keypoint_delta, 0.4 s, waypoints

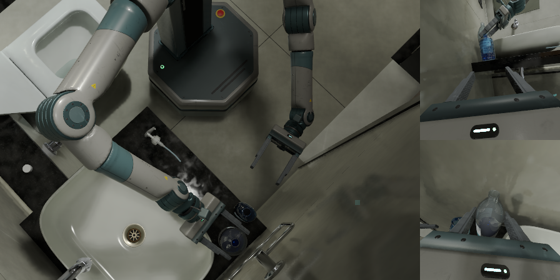R 85 1247 -69, 67 55 -50, -61 1 -79, 77. L 204 1429 150, -54 -21 -81, -83 0 55, 90. Camera 2257, 1 98 18, 100 -1 0

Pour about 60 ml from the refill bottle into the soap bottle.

R492411500507479497516506519 L499499502501501497502501499
